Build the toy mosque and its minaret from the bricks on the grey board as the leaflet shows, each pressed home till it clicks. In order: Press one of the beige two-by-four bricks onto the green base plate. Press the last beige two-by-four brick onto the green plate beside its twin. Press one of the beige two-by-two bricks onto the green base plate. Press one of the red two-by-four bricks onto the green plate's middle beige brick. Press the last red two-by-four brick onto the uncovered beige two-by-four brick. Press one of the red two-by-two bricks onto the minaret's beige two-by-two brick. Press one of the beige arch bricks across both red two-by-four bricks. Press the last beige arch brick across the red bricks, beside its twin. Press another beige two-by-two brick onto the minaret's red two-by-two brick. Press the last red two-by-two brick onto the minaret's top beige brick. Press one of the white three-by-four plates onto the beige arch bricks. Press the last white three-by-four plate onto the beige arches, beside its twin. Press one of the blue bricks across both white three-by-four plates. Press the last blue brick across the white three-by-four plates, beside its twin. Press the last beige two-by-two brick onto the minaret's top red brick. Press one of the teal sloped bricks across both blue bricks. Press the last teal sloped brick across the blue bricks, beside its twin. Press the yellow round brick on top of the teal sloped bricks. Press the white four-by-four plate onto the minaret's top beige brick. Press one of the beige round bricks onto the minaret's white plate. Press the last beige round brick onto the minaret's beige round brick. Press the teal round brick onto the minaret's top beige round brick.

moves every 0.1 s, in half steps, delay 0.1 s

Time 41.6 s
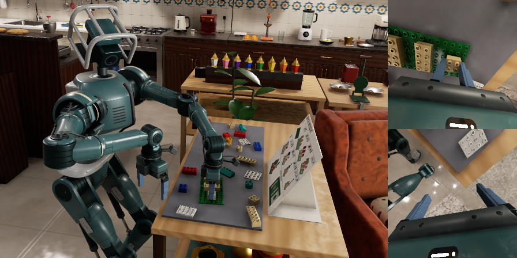C523 R470677524500600500574500433110e413614475 L525694547500600500494500400030e499627617

L497502500
L497500497
L500500497
L503504500
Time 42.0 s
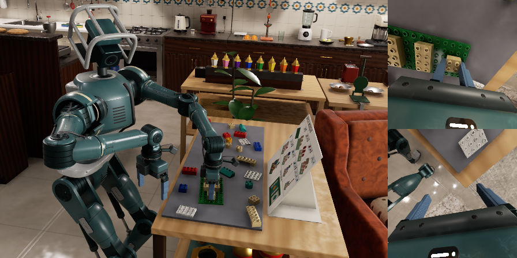C523 R470677524500600500574500433110e413614475 L525694547500600500494500400030e499627617

L503516503
L501528501
L501528501
hold
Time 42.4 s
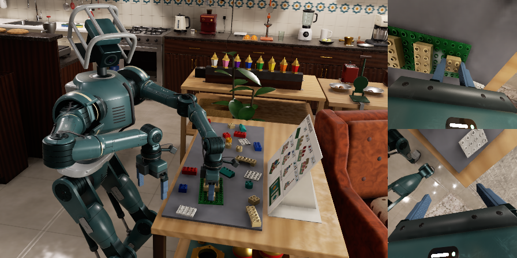C523 R470677524500600500574500433110e413614475 L525695547500600499493499400030e498628617

hold
hold
L501514501
L501504501501500501513
L500500500
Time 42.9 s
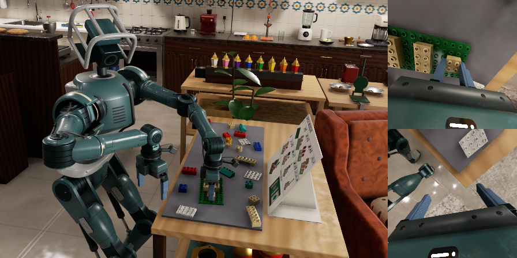C523 R470677524500600500574500433110e413614475 L525695547500600500494500400030e498628617

hold
hold
L501494501
L501466501
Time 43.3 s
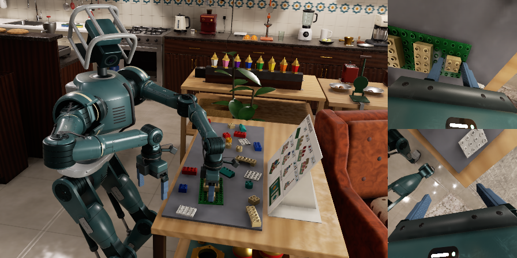C523 R470677524500600500574500433110e413614475 L524695547499600500494500400043e498628616

L503438508
L513442545501502499500
R502500504500502500460 L525464582500504500503
R515496531500512500460 L534482605500504500500
